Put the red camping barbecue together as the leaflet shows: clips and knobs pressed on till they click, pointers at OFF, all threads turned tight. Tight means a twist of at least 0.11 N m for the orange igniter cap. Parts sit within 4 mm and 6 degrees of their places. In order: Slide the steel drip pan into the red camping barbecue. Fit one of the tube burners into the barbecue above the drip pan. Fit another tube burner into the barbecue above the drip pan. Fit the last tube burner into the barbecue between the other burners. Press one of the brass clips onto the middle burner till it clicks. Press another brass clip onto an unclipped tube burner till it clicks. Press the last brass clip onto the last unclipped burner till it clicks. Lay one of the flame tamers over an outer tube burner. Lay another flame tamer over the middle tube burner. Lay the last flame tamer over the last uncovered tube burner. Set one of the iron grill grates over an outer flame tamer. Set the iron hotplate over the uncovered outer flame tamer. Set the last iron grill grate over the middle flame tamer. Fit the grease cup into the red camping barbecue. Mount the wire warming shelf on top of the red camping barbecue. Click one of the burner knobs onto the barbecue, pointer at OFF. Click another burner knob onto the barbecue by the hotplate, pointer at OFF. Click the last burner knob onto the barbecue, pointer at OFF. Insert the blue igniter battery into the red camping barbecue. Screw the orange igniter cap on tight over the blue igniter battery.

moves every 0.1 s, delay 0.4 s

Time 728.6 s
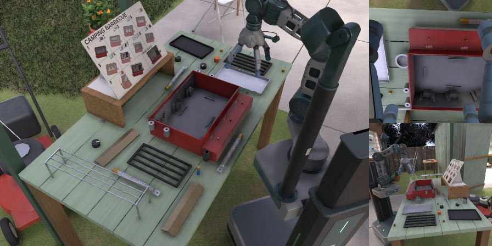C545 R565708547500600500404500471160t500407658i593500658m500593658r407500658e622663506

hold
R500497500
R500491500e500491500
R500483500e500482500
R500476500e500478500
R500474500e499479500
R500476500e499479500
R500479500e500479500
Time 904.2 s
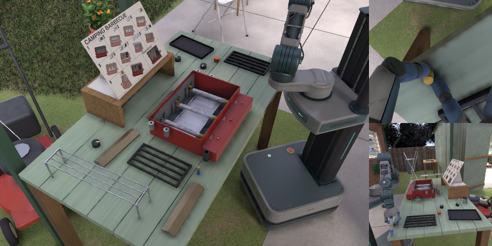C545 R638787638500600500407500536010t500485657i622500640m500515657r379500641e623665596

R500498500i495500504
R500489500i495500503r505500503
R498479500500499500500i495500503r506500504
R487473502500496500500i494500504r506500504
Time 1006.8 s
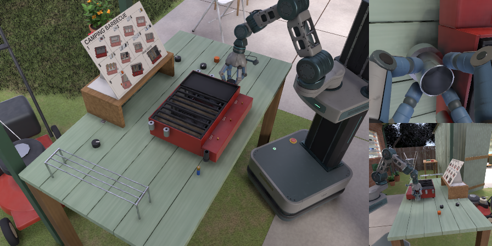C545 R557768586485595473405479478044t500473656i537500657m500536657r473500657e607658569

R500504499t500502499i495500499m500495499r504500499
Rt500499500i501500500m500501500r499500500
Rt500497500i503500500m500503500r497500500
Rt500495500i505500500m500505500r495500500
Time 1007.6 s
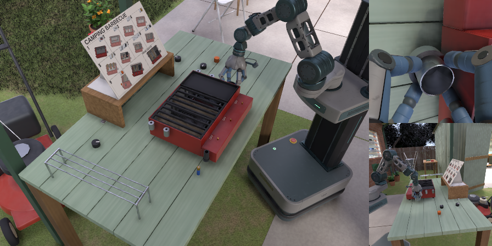C545 R557772586485595473405479478052t500468657i540500657m500540657r469500657e605660570

R499500498i507500500
hold
hold
R499489497
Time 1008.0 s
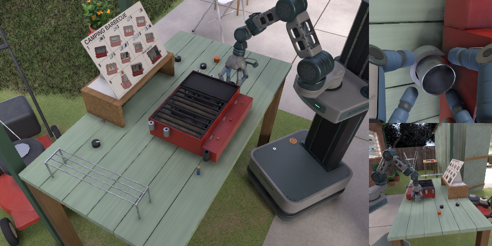C545 R558772587485595473405479478070t500458658i547500657m500548657r459500657e605660570

R499478497
R499469497m500503501
R497467498501500500500t500492500i513500500m500512500r491500500
R492470502503501498500t500480500i528500499m500526499r480500500
R486475507505502496500t500470500i544500496m500542496r469500500
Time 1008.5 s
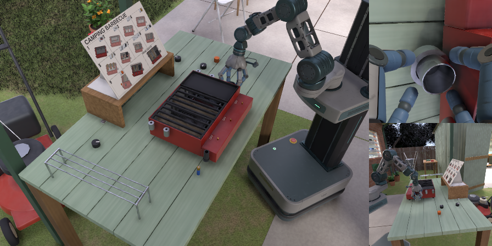C545 R557769587485595473405479478071t500458658i548500657m500548657r459500657e607658569

R477477513508504493500t500471500i529500499m500529499r469500500
R469478516511505492500t500481499i510500500m500511500
R465480513512505492500i496500501m500497501
R466484510511505493500i493500501m500494501
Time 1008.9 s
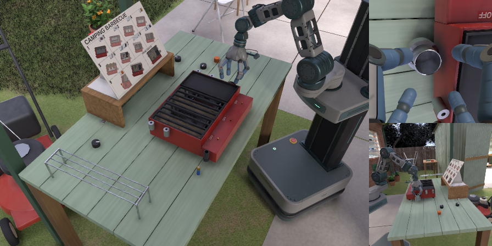C545 R555755588487597478404482479110t500440658i571500657m500570657r443500658e609654564

R473488506509504495500i496500501m500496501
R481493504506503497500i498500501
R490497501
hold
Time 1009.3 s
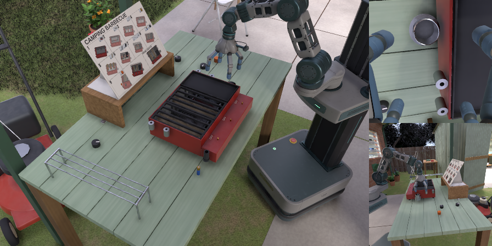C545 R541747593497600494401496484140t500422657i581500657m500580657r422500658e600656561

R500500501501500500500
hold
hold
R500500500
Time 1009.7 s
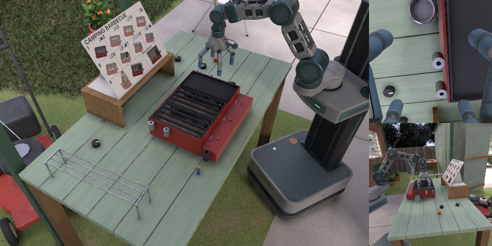C545 R536745594500600499401500487138t500422657i579500657m500579657r421500658e596658561

hold
B499500504
B496500515
B492500531
R501499499 B489500546
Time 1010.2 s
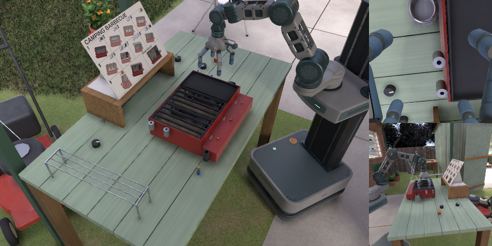C545 R536745595500600500401500487138t500422657i579500658m500578658r421500658e596658560

R500500498 B486499557
R500500498 B484499565
R501500499500499500500 B483499568
B483499567
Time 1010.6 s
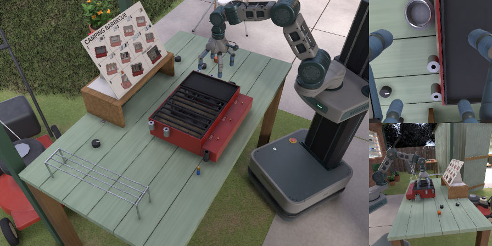C545 R537745587500600500402500481138t500422657i579500658m500578658r421500658e600658555

B483499564
B485499557
B488499546
R499500500 B492500532
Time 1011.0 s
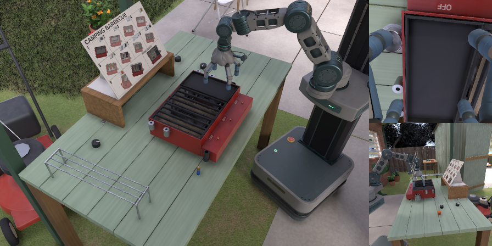C545 R544745558500600500409500458138t500422657i579500658m500578658r421500658e611658543

R499500501 B496500516
R499500502500501500500
hold
hold
